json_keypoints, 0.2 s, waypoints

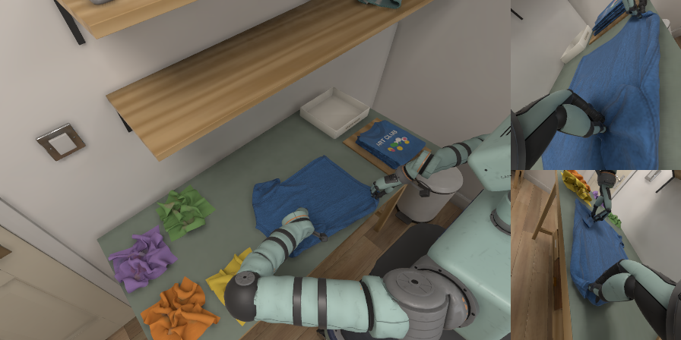R 338 -154 804, 2 3 -100, 71 70 3, 0, tips 18 49 100, 13 52 104, 4 37 100. L 436 135 800, -1 0 -100, -66 75 1, 0, tips 12 -34 105, 18 -42 106, 3 -40 104. Base. Camera 127 509 1720, 52 -35 -78, -63 -78 -7
{"right": {"points": [336.2, -157.1, 924.3, 331.1, -161.0, 804.1, 345.3, -147.0, 804.7], "thumb": [18.1, 48.8, 100.4], "index": [13.3, 52.1, 104.4], "middle": [3.5, 36.8, 100.0]}, "left": {"points": [436.5, 134.9, 920.1, 429.0, 142.5, 800.1, 442.2, 127.5, 800.0], "thumb": [11.5, -33.7, 105.2], "index": [18.3, -42.3, 105.6], "middle": [2.7, -40.2, 104.1]}, "base": [0.0, 0.0, 0.000]}

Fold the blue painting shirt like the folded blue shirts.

{"right": {"points": [334.3, -157.4, 925.0, 330.2, -161.7, 804.7, 344.5, -147.7, 805.4], "thumb": [17.5, 70.3, 84.6], "index": [16.5, 32.5, 96.0], "middle": [4.4, 35.8, 99.1]}, "left": {"points": [439.3, 138.0, 935.6, 432.0, 145.5, 815.6, 445.4, 130.6, 815.5], "thumb": [17.9, -71.0, 82.6], "index": [15.1, -18.7, 92.3], "middle": [4.7, -30.0, 98.1]}, "base": [-0.2, 0.0, 0.000]}
